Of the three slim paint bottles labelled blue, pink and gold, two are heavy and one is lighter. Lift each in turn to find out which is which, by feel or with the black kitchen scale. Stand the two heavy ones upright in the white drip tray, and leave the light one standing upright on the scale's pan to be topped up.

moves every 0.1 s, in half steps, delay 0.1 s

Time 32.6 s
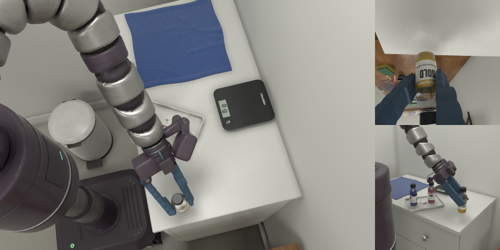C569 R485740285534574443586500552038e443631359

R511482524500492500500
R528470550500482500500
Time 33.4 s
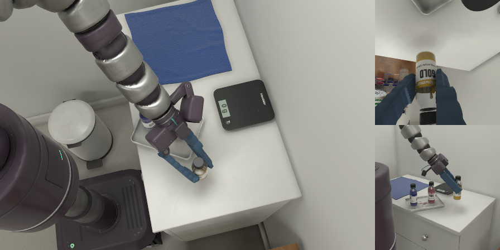C569 R501735314552574458562501578038e435627368

R548492588502462498500
R549494593502460500500
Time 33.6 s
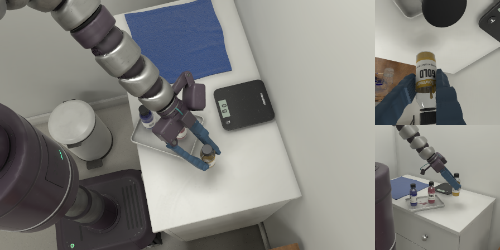C569 R506734322557574464552501585038e430630371

R555496595504460498500
R557500594506460499500
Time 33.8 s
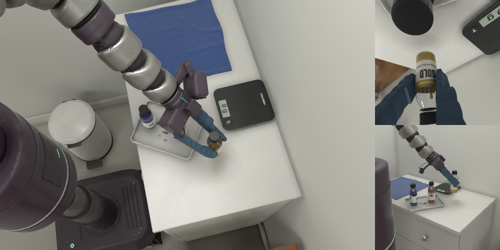C569 R510734329560574469543502590038e431628371

R557502597506458499500e587464478
R558504602504460498500
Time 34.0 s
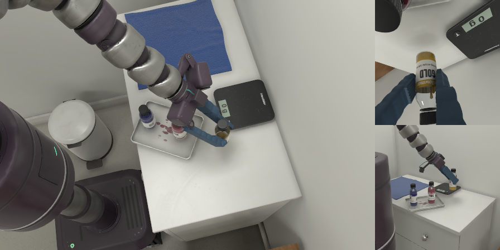C569 R515733338563574478531502595038e432627370

R560510606502458498500
R555506597502462498500
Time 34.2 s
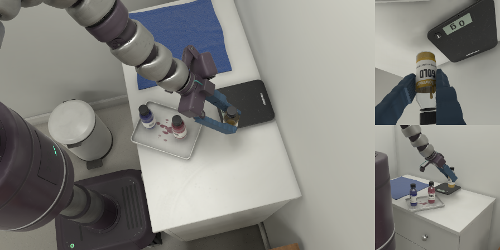C569 R521735349566574488517501599038e440624368

R548512588504466500500
R543522582504470500500e538528482
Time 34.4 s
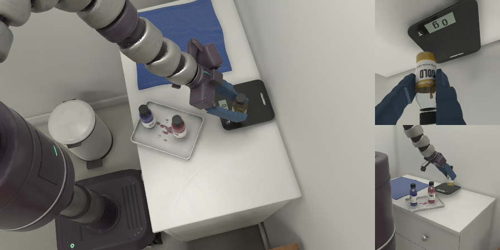C569 R528737360567575497502502600038e447625366

R538530569504476498500e528542487
R526534549502484500500e519546490
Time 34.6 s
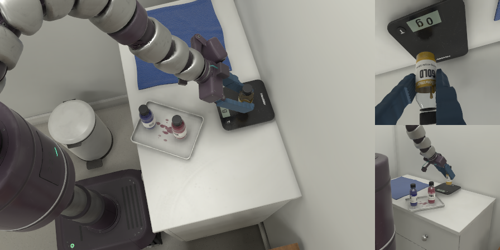C569 R532740368567574503494501600038e451629365

R513534528502490500500e519540492
R507526513e515530494
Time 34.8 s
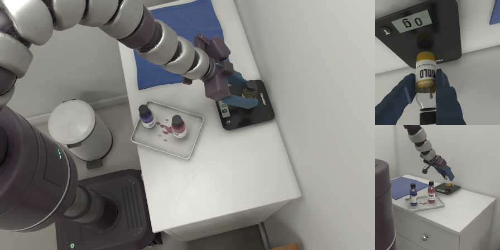C569 R534744372566574506490500600038e453633364

R502514502
hold
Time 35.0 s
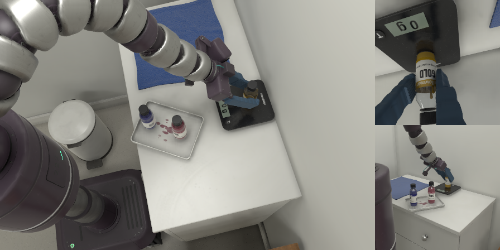C569 R534747372567574507490500599038e453635364

hold
hold
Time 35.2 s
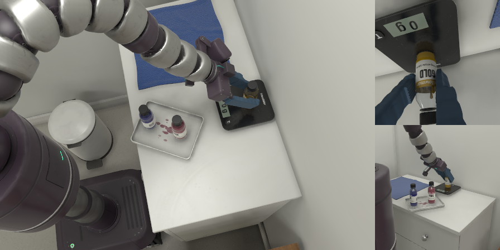C569 R534747372567574507490500599038e454635364

R496498498
hold
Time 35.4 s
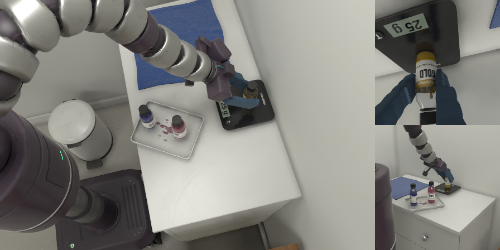C569 R534747372567574507490500599038e454635364

R498498500500500500523
R498498504
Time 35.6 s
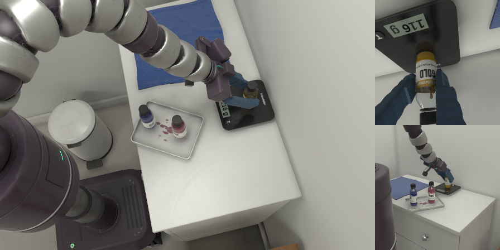C569 R534747372567574507490500599039e454635364

hold
hold
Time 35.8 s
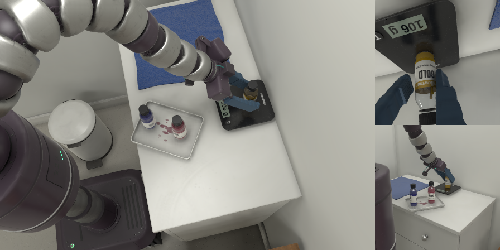C569 R534747373566574507490500599059e454635364

hold
hold
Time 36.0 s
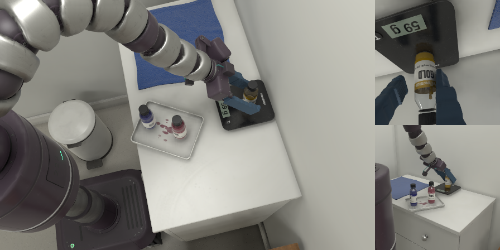C569 R534747373567574507490500599062e454635364

hold
R484476500
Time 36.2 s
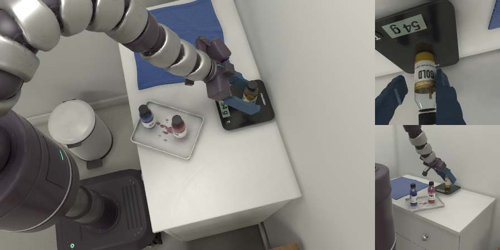C569 R534747373567574507490500599062e454635364

R470452500
R456428497
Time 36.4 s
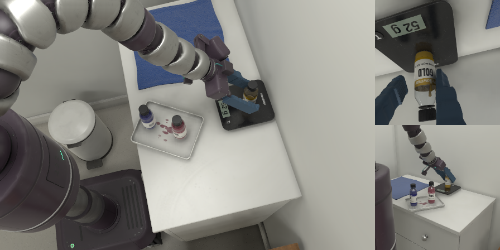C569 R532744373567574507489500599062e452634365

R448414494498500500531
R438408495
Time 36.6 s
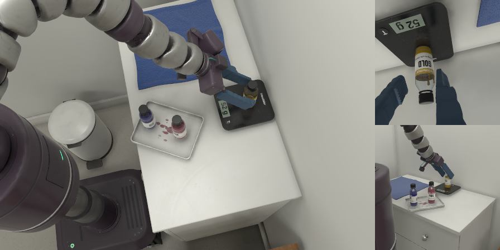C569 R528736374567574509488499599062e446628368

R439404491498504500500
R439406491
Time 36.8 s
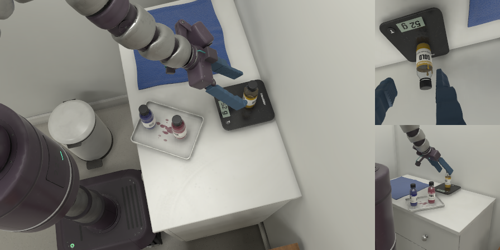C569 R520727374566574509488499599091e441618369

R442412493
R446420496
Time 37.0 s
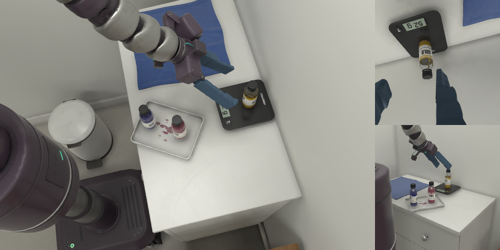C569 R512715373567574509488498599093e430604369

R454438494
R474466495
